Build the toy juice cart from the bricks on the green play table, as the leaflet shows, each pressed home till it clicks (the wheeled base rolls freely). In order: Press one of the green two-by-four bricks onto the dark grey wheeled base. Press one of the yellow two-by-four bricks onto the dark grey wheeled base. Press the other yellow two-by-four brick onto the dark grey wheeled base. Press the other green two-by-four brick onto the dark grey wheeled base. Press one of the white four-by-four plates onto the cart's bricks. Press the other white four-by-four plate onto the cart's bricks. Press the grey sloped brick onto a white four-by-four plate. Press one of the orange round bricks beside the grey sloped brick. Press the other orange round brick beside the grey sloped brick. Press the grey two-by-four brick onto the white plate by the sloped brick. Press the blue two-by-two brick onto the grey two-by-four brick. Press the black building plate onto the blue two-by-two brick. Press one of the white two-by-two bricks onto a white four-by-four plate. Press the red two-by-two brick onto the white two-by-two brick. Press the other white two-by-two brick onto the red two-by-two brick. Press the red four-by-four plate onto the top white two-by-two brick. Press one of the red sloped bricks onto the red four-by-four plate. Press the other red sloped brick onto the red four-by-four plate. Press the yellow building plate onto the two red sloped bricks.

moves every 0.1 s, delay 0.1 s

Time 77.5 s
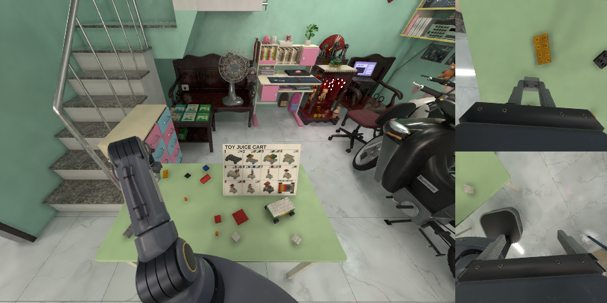C542 R625627243500600500587500450110e567541199 L401686389499600501600501490031e427576335

L563491480499513499500
L563492480500513500500
L564493479500513500500
L564493479500512500500
L564492480499512499500
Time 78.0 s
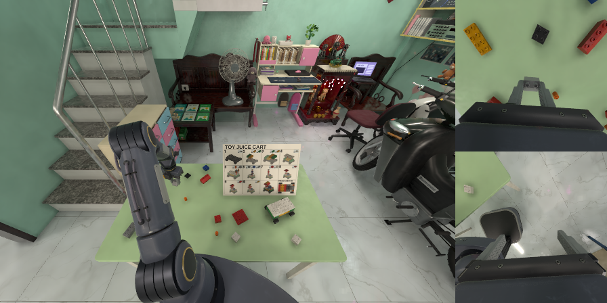C542 R625627243500600500587500450110e566541199 L431682380499600501595501470031e440562330

L563493480499513499500
L563493480500513500500
L563494480500513500500
L564493480500513500500
L564494480500513499500
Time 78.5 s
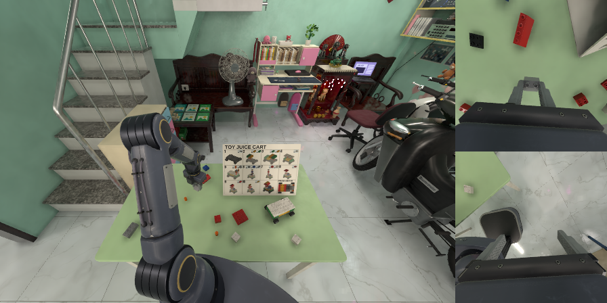C542 R625627244500600500587500450110e566541199 L464679370499600500586501449031e455555327

L564494480500512499500
L563495480500512500500
L563495479500513500500
L563495480500513500500
L563496480499513500500
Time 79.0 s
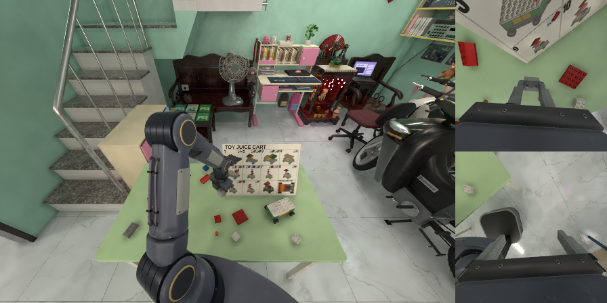C542 R625627244500600500587500450110e566541199 L501676359499600501570501429031e472554324

L562496480499512499500
L564497480500513499500
L564497480500513499500
L564499480500513500500
L563500481500512500500
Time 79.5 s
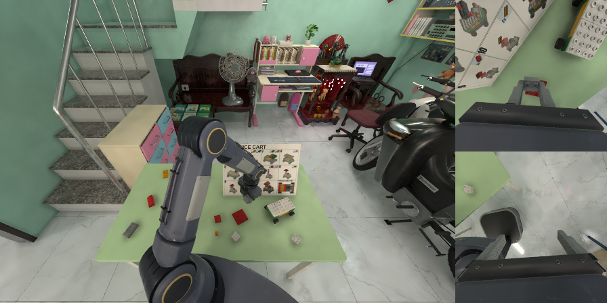C542 R625627243500600501587500450110e566541199 L531675350500600500554500416031e490557322

L556502482500511499500
L549504484500510499500
L534508489500507499500
L518511494500504499500
L506508498
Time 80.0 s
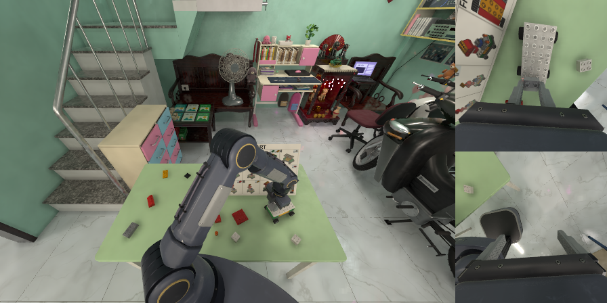C542 R625627243500600501587501450110e566541199 L556678342500600500539500408031e504565321

hold
hold
hold
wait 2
L497500500
hold
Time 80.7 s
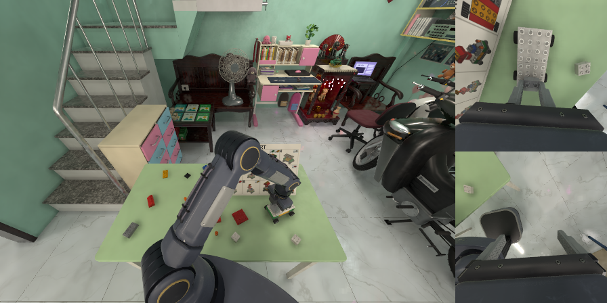C542 R625627243500600501587501450110e566541199 L556679342500600500539500408031e505566321

hold
hold
L498500500
L497501499
L497502499
L498502500
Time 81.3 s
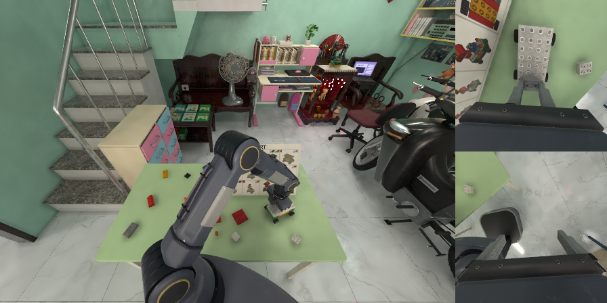C542 R625627243500600501587501450110e566541199 L556680342500600500539500408031e505566321

L499503500
L499504500
L499507499
L498510499
hold
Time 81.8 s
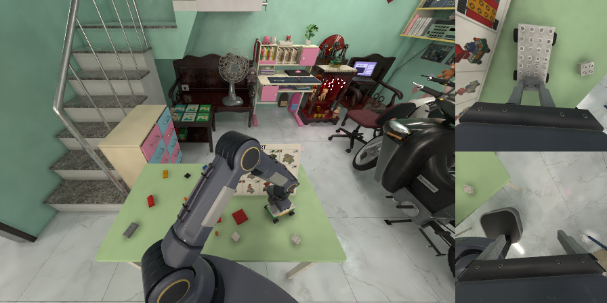C542 R625627244500600501587501451110e566541199 L556681342500600500539500408031e505567322

hold
L498504499
L498501499
hold
hold
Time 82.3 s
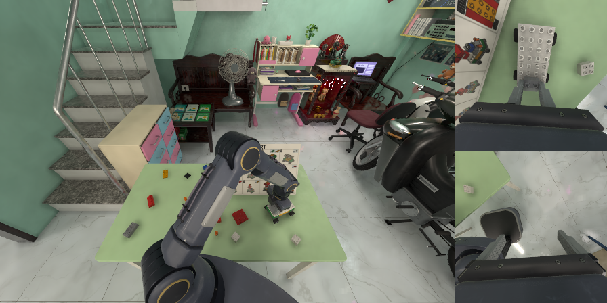C542 R625627244500600501587501450110e566541199 L556681342500600500539500408031e505566322

L498501499500501500514
L498501499500501500511
L498501499500500500500
hold
L499497500
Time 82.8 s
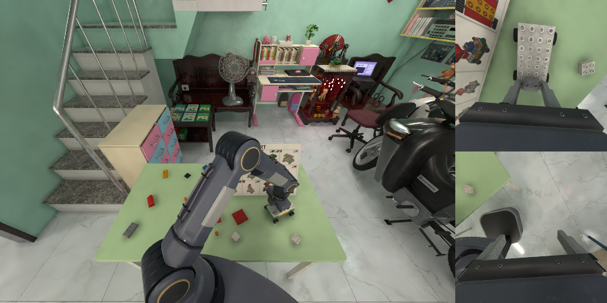C542 R625627244500600501587501450110e566541199 L556682342500600500538500408042e505567322

L499487500
L496478498
L477478492500501500500
L456483485
L441493481500501500500
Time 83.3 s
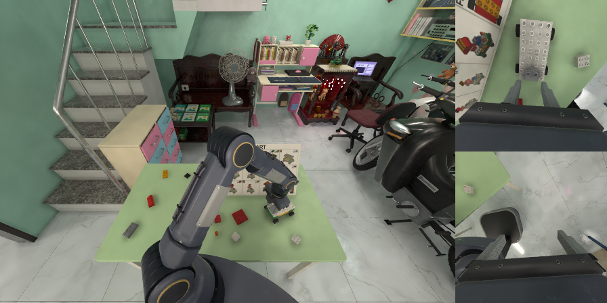C542 R625627243500600501587501450110e566541199 L544673338500600500537500407042e497558319

L437501479500501500500
L436507478
L437510479500502501500
L437512479
L437513479500502500500
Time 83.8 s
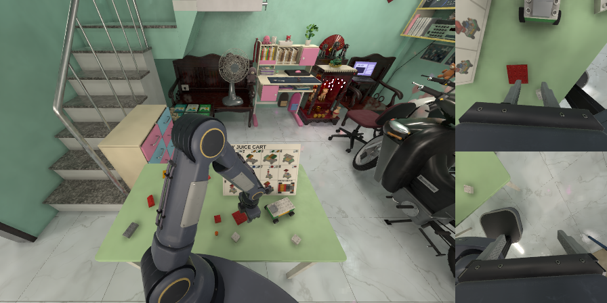C542 R625627244500600501587501450110e566541199 L515677329500600500535500406042e482549315

L439515479
L442517480500501500500
L453517483
L467515488500501501500
L482509494
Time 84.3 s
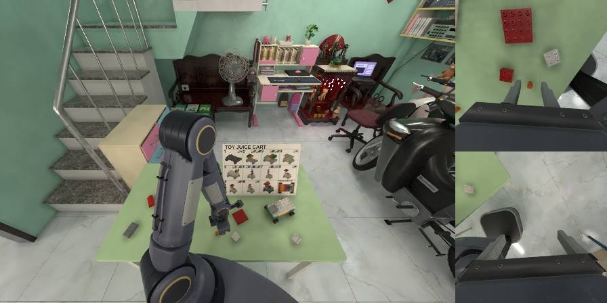C542 R625627244500600501587501450110e566541199 L488686319500600500533500406042e481549316

L494503498
hold
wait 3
L500500500
hold
hold
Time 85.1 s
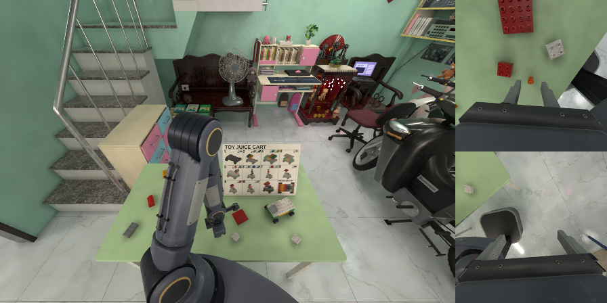C542 R625627244500600501587501450110e566541199 L487687319500600500533501406042e483550316

L499500500
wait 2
L499511499500500500488
L498522499
L498523500
L499517500
L499508500
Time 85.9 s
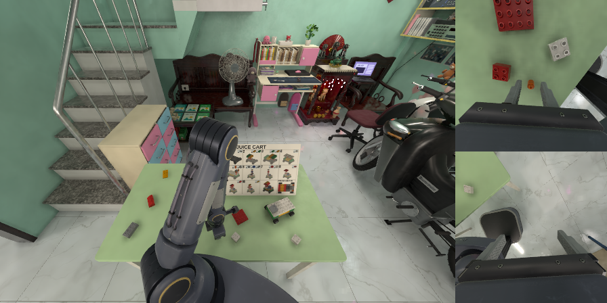C542 R625627244500600501587501450110e566541199 L487695319499600500533500406030e494559321

hold
hold
hold
hold
L499500499500500499477
hold
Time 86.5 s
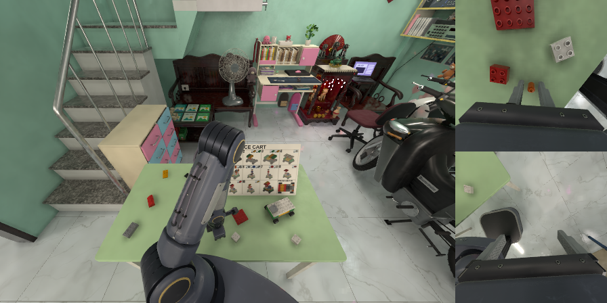C542 R625627244500600501587501450110e566541199 L487696319500600500533500406030e495560322

hold
hold
hold
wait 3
L500489500
L503478501500498500500
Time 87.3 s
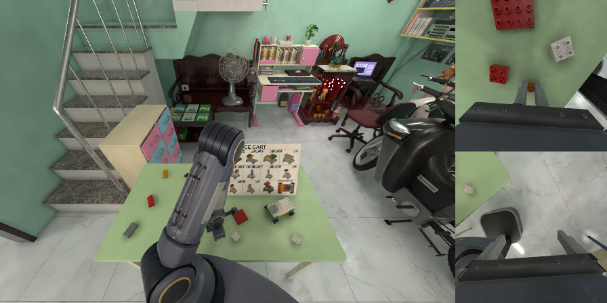C542 R625627244500600501587501450110e566541199 L487696319500600500533500406015e493558321

L520471509500485500500
L538471518500471501500
L550473523499463500500
L554476524499461499500
L554478524500461499500
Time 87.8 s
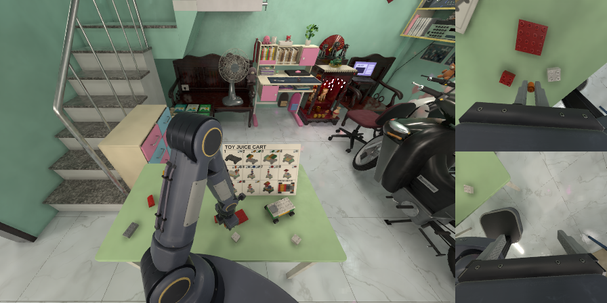C542 R625627244500600501587501450110e566541199 L506681328500600500574500432015e483549314

L555480524500460500500
L554483524500461500500
L555485525501460500500
L553490525501461500500
L552495525501461499500
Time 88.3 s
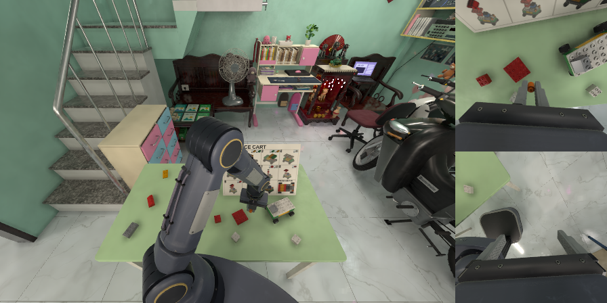C542 R625627244500600501587500450110e566541199 L532672340499600500600501491015e499553309

L545506521500466499500
L536515517500472499500
L522519510501483499500
L508516505501493500500
L500509501
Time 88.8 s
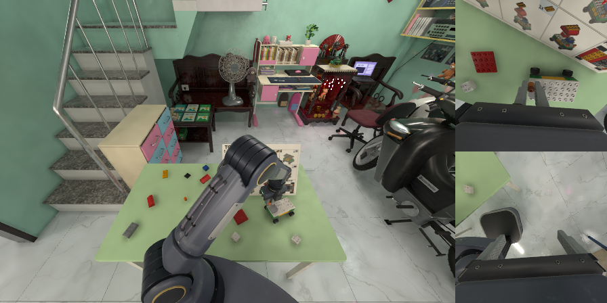C542 R625627243500600501587501450110e566541199 L551678348500600500592501538015e513564310

hold
hold
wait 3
L498498499
hold
hold
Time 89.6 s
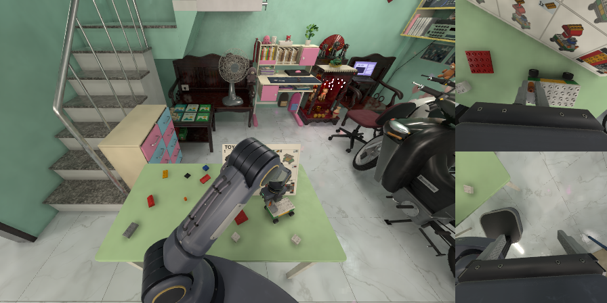C542 R625627243500600501587501450110e566541199 L551679349499600500592501538015e513564310

hold
L500501498
L500503497
L500504497
L499503498
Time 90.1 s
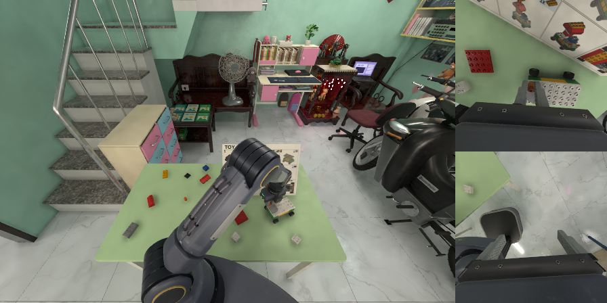C542 R625627243500600501587501450110e566541199 L551680348499600500592501538015e514564310

L499502499
L499502500
hold
hold
hold
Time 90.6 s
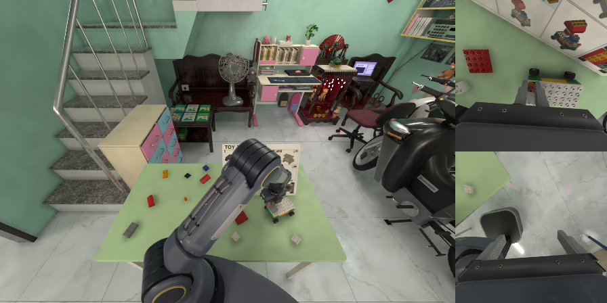C542 R625627244500600501587501450110e566541199 L551681348500600500592501538015e514565310

L498501499
L498503499
L498505500
L499505500
hold
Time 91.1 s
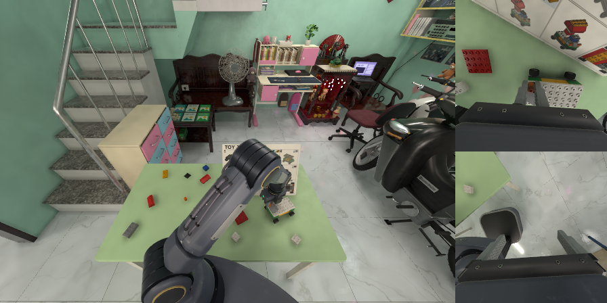C542 R625627244500600501587501450110e566541199 L552682348500600500592500538015e514565311

L497503499500500500500
L497502499
hold
hold
L498502500500500500515
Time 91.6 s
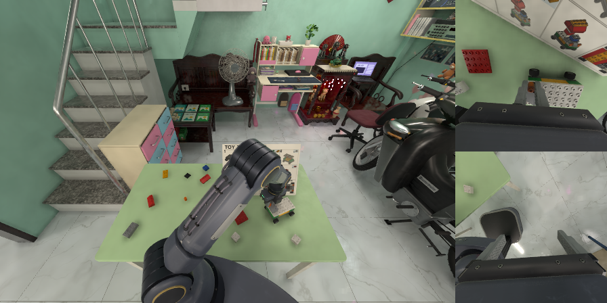C542 R625627244500600501587501450110e566541199 L551682348500600500592500538015e514565310

hold
hold
hold
hold
hold
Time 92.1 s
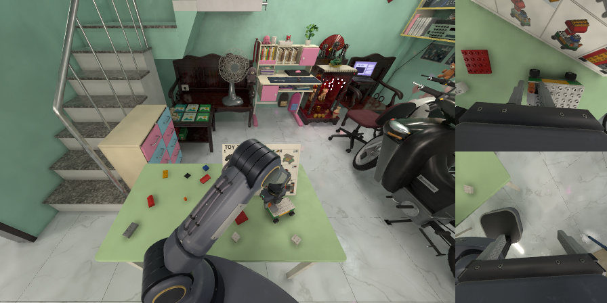C542 R625627244500600501587501450110e566541199 L551682348500600500592500538030e514565311

L499494499
L499483499
L488473501
L469469504
L451474506500501500500
